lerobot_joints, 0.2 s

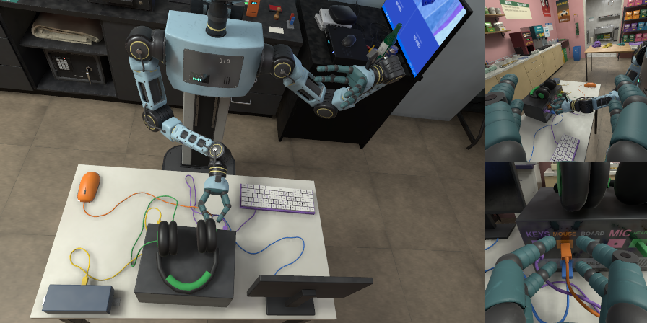R joints 15 -6 -50 92 -54 -63 152, 559 39 115, 96 -5 -28, -5 -100 0, 24, tips 18 -20 131, 19 20 131, -19 20 131, -19 -20 131. L joints 5 51 62 115 -41 95 -120, 295 344 483, 40 -91 -7, -91 -39 -14, 112, tips 19 66 131, 19 -66 131, -19 -66 131, -19 66 131. Torso joints 686. Base. Camera 991 -37 1084, -56 15 -82, 2 99 17
{"right_j1.pos": 15.0, "right_j2.pos": -6.2, "right_j3.pos": -49.7, "right_j4.pos": 92.1, "right_j5.pos": -54.1, "right_j6.pos": -63.0, "right_j7.pos": 151.8, "right_grip.pos": 21, "right_thumb_x.pos": 18.4, "right_thumb_y.pos": -20.1, "right_thumb_z.pos": 131.2, "right_index_x.pos": 18.6, "right_index_y.pos": 19.7, "right_index_z.pos": 130.6, "right_middle_x.pos": -18.6, "right_middle_y.pos": 19.5, "right_middle_z.pos": 130.7, "right_ring_x.pos": -18.6, "right_ring_y.pos": -19.8, "right_ring_z.pos": 130.7, "left_j1.pos": 5.5, "left_j2.pos": 51.4, "left_j3.pos": 62.3, "left_j4.pos": 115.2, "left_j5.pos": -40.7, "left_j6.pos": 94.9, "left_j7.pos": -120.3, "left_grip.pos": 100, "left_thumb_x.pos": 18.6, "left_thumb_y.pos": 66.1, "left_thumb_z.pos": 131.0, "left_index_x.pos": 18.6, "left_index_y.pos": -66.1, "left_index_z.pos": 131.0, "left_middle_x.pos": -18.6, "left_middle_y.pos": -66.1, "left_middle_z.pos": 131.0, "left_ring_x.pos": -18.6, "left_ring_y.pos": 66.1, "left_ring_z.pos": 131.0, "t1.pos": 685.6, "forward.pos": 0.0, "left.pos": 0.0, "turn_left.pos": 0.0}

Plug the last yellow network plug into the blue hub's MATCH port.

{"right_j1.pos": 17.4, "right_j2.pos": -5.9, "right_j3.pos": -49.5, "right_j4.pos": 89.5, "right_j5.pos": -52.4, "right_j6.pos": -62.1, "right_j7.pos": 152.9, "right_grip.pos": 21, "right_thumb_x.pos": 18.4, "right_thumb_y.pos": -20.2, "right_thumb_z.pos": 130.6, "right_index_x.pos": 18.6, "right_index_y.pos": 20.0, "right_index_z.pos": 130.7, "right_middle_x.pos": -18.6, "right_middle_y.pos": 20.1, "right_middle_z.pos": 130.7, "right_ring_x.pos": -18.6, "right_ring_y.pos": -20.2, "right_ring_z.pos": 130.5, "left_j1.pos": 5.5, "left_j2.pos": 51.4, "left_j3.pos": 62.3, "left_j4.pos": 115.2, "left_j5.pos": -40.7, "left_j6.pos": 94.9, "left_j7.pos": -120.3, "left_grip.pos": 100, "left_thumb_x.pos": 18.6, "left_thumb_y.pos": 66.1, "left_thumb_z.pos": 131.0, "left_index_x.pos": 18.6, "left_index_y.pos": -66.2, "left_index_z.pos": 131.0, "left_middle_x.pos": -18.6, "left_middle_y.pos": -66.2, "left_middle_z.pos": 131.0, "left_ring_x.pos": -18.6, "left_ring_y.pos": 66.2, "left_ring_z.pos": 131.0, "t1.pos": 685.9, "forward.pos": 0.0, "left.pos": -0.1, "turn_left.pos": 0.0}
